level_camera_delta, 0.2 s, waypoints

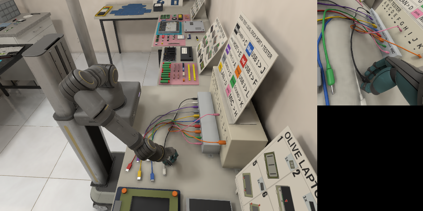R 7 762 466, 3 100 -4, 83 0 56, 18, tips 13 24 105, 20 55 106, 5 55 106. Base. Camera 776, -4 67 74, 100 5 0

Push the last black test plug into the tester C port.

R500503500499499500499t500501500i500499500m500500500 B500501500
